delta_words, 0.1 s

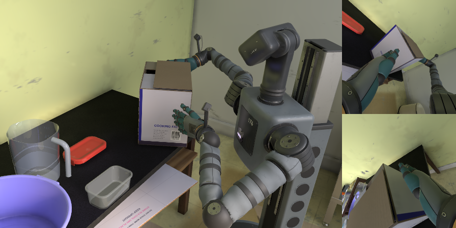R 44 608 1551, -44 20 -87, -79 37 49, 31, tips 56 104 74, 27 145 95, 5 153 102, -18 145 97, -40 123 85. L 153 615 1179, 46 10 88, 88 -18 -44, 31, tips 55 -104 74, 27 -145 95, 5 -154 102, -18 -145 97, -40 -123 85. Camera 812, 3 46 88, 100 -6 0

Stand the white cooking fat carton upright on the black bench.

R near 7 close 1i500500500m500499500r500500500l500501499 L up 1 away 7 close 1t500500500i500500500m500501499l500500500
